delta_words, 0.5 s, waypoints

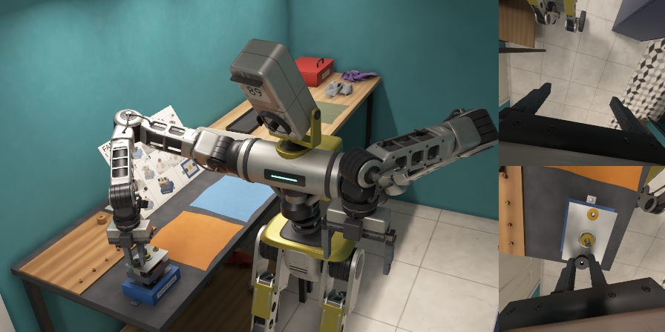R -368 843 1056, 0 100 0, 100 0 -6, 24. L 172 635 763, 0 100 0, 89 0 -46, 110. Base. Camera 970, -3 47 88, 100 7 0

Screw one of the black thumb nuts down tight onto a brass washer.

R right 0 cw 21 close 8 L right 0
